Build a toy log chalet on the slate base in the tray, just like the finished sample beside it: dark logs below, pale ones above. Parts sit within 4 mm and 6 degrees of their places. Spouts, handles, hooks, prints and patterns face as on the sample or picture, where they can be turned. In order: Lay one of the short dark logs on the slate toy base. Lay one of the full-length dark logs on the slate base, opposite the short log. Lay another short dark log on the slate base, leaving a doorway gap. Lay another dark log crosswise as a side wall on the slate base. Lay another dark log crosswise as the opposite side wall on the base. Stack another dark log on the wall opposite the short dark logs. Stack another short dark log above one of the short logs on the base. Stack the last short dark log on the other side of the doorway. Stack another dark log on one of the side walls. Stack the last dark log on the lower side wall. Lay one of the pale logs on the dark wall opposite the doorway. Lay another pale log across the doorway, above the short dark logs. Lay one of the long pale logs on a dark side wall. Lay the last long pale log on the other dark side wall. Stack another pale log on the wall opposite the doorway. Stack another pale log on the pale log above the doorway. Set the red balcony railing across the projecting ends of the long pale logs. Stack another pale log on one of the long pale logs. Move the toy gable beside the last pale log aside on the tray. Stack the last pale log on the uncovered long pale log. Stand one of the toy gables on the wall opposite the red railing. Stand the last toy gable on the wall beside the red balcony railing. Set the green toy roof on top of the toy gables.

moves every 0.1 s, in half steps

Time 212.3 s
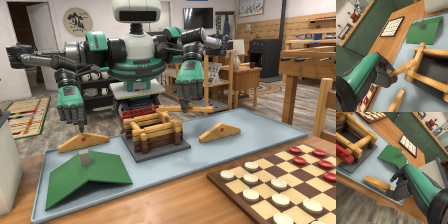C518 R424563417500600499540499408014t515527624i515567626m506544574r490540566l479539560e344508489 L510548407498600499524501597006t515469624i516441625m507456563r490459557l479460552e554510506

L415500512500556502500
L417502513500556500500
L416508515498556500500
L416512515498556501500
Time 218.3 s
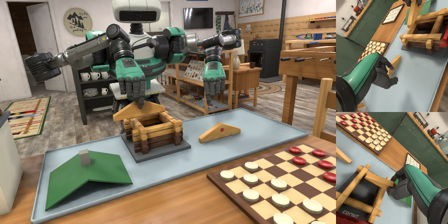C518 R475544408499600500540501408006t515532624i516560625m507545563r490543556l478542551e388517451 L534554441499600500519501598014t515473624i515432626m506456574r490460566l479461559e580504540

R566520489
R539518493
R517514496
hold
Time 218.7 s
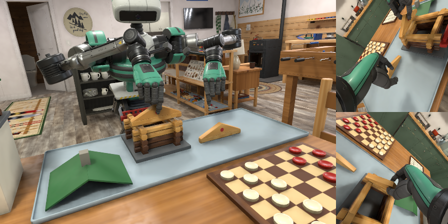C518 R488548405499600500540500408006t515532624i516560625m507545563r490543556l478542551e398519449 L534553441499600500520501598014t515473624i515432626m506456574r490460566l479461559e580504540

hold
hold
hold
hold
R500502502496502499500
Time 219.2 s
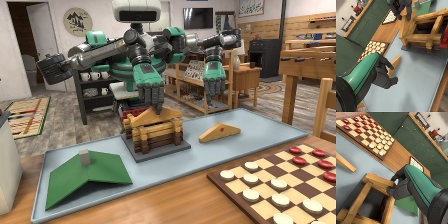C518 R488548405500600499540499408006t515532624i516560625m507545563r490543556l478542551e397519449 L534553441499600500520501598014t515473624i515432626m506456574r490460566l479461559e580504540

R500506502494502499500
R500508502496502499500
R500508502
R500506502
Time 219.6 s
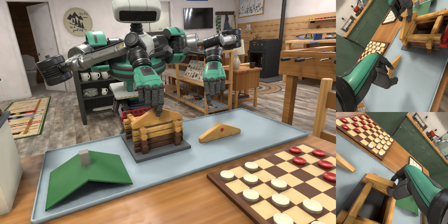C518 R488550405500600497539497408006t515532624i516560625m507545563r490543556l478542551e397520449 L534553441499600500520501598014t515473624i515432626m506456574r490460566l479461559e580504540

R500504500
R500504500
hold
hold
hold
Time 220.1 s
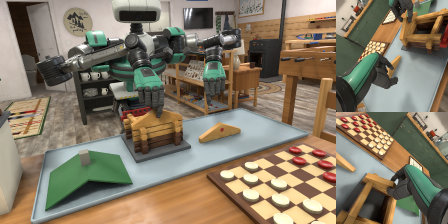C518 R488551405500600497539497408006t515532624i516561625m507545563r490543556l478542551e397520450 L534553441499600500520501598014t515473624i515432626m506456574r490460566l479461559e580504540

Rt500504499i500496499
R500500502t499500500i500499500
Rt500499500i500501500
Rt500498500i500501500
R500502500t501498500i500502500
Rt501497500i500503500
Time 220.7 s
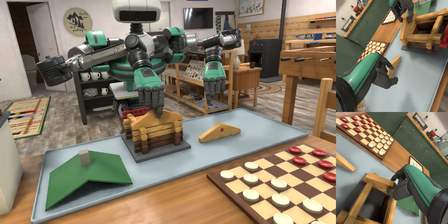C518 R488551406500600497538497408010t515529624i516563626m507545563r490543556l478542551e397520450 L534553441499600500520501598014t515473624i515432626m506456574r490460566l479461559e580504540

Rt500495500i500507499m500498503r500500503l500500502
Rm500499503r500499504l500499503
Ri499504500m500498507r500498507l501498506
Rm500499507
